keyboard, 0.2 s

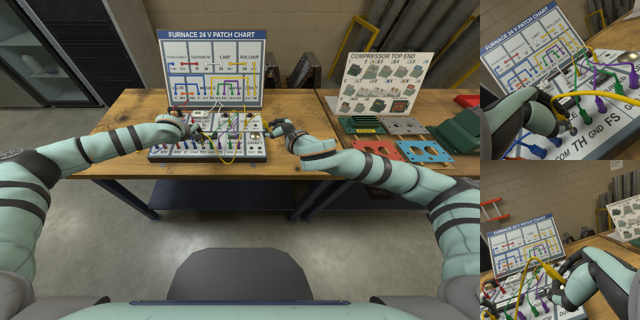R 80 351 384, -77 47 44, 50 0 87, 3, tips 15 27 90, 15 47 92, 5 37 53. L -161 493 465, 25 97 6, 1 6 -100, 3, tips 13 -31 104, 20 -45 105, 4 -48 105. Base. Head 0 49. Camera 586, 0 80 59, 100 0 0

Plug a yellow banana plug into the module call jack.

R> x3 L> a1 f5 w2 x3
